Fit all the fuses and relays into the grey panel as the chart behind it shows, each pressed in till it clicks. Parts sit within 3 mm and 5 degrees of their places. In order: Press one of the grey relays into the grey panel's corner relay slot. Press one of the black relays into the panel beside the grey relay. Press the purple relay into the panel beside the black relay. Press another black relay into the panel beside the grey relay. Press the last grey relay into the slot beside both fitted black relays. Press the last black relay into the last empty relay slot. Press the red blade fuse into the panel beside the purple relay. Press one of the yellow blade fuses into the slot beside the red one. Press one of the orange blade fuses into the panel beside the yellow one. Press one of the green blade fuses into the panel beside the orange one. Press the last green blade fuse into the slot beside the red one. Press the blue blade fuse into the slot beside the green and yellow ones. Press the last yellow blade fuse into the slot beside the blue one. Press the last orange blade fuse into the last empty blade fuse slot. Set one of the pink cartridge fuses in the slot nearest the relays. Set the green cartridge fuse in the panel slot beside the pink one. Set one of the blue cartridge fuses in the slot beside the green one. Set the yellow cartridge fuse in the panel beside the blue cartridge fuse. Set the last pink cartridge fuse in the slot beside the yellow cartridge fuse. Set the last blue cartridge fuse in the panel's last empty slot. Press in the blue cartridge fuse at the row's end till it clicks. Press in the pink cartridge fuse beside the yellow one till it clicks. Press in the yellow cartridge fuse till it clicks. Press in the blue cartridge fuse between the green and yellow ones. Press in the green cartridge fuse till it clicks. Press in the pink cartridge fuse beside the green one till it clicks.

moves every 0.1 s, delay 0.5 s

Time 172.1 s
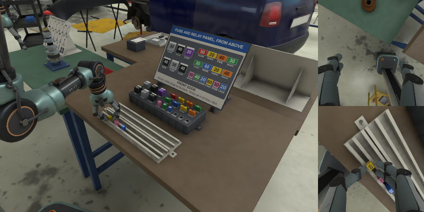C537 R451639415512598513597485521021t500480646i512519647m488518647e419571333 L321592499500600500595500470126t500575645i512426647m488426647e300559426

Ri500494500m500495500
Rt500500499i500494500m500495500
Rt500500499i500498499m500495500
Rm500495500
Ri500500499m500495500
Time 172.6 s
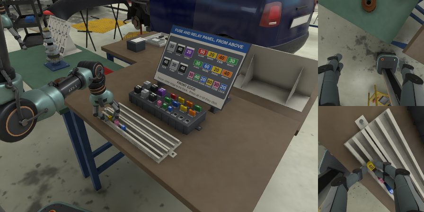C537 R451639415512598513597485521013t500485646i512514647m488514647e419571333 L321592499500600500595500470126t500575645i512426647m488426647e300559426

Rt500507498i500494498m500496498
Rt500515493i500487495m500491495
Rt500517492i500486494m500490494
Rt500517492m500493496
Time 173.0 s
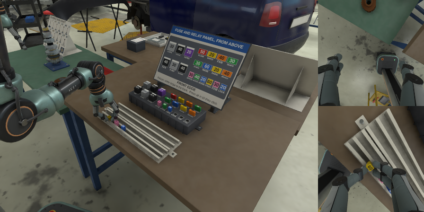C537 R451639415512598513597485521009t500484646i512511647m488510647e419571333 L321592499500600500595500470126t500575645i512426647m488426647e300559426

R501495500t500519491i500484493m500495497
R502487500t500521490i500482492m500495498
R504475499t500517491m500496498
R508464498t500509496i500484493m500501501
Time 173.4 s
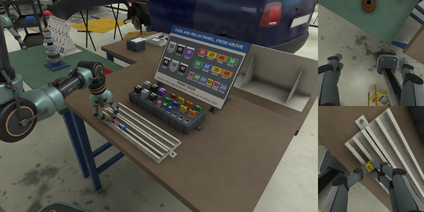C537 R451639415512598512597485521003t500486645i512510646m488501644e419571333 L321592499500600500595500470126t500575645i512426647m488426647e300559426

R519460498t500507497i500485494m500502501
R532466499500500501500t500509496i500484493m500501500
R542475499t500512494i500482492m500498499
R548483499499501501500t500511495i500483492m500498499
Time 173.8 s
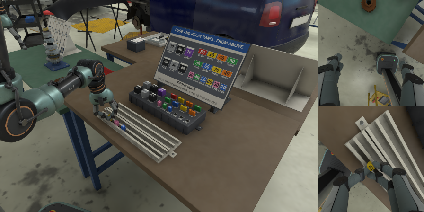C537 R451636415512598513597485521000t500490644i512511647m488497641e419571332 L321592499500600500595500470126t500575645i512426647m488426647e300559426

R551489499499501502500t500508497i500485494m500501501
R551494499i500485493
R551496499500501501500
R550497499500501501500t500509496i500484493m500499500
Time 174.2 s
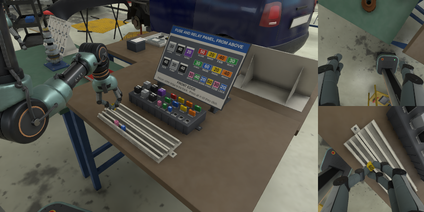C537 R461621415512598513597486521000t500489644i512511647m488498642e437571330 L321592499500600500595500470126t500575645i512426647m488426647e300559426

R550499499499501502500
R551500499
R551503499500501501500
R550507499
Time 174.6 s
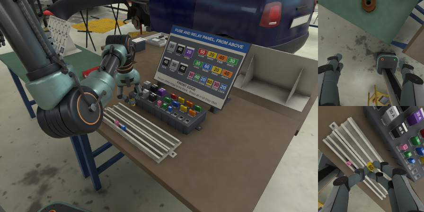C537 R483617415510599512597488520000t500489644i512511647m488499642e466562329 L321592499500600500595500470126t500575645i512426647m488426647e300559426

R542513499
R530518499500500500500t500512495i500482492m500498499
R516517499t500515493i500480490m500496498
R506513499t500518492i500477489m500494497
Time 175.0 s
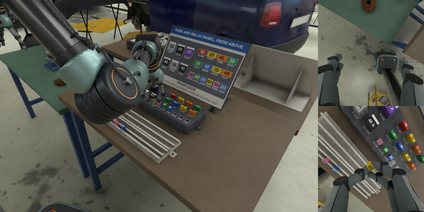C537 R504617414508599510598490519000t500489644i512511647m488498642e482553331 L321592499500600500595500470126t500575645i512426647m488426647e300559426

R501507499t500516492i500478489
Rt500509496i500482492m500499500
Rt500508497i500483493m500501501
hold
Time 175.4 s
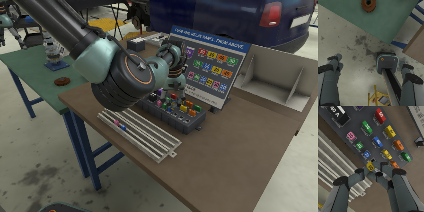C537 R521624414507599510598492518000t500489644i512511647m488498642e484552337 L321592499500600500595500470126t500575645i512426647m488426647e300559426

hold
R499501500499499501500
R499503500498498501500
R499504500
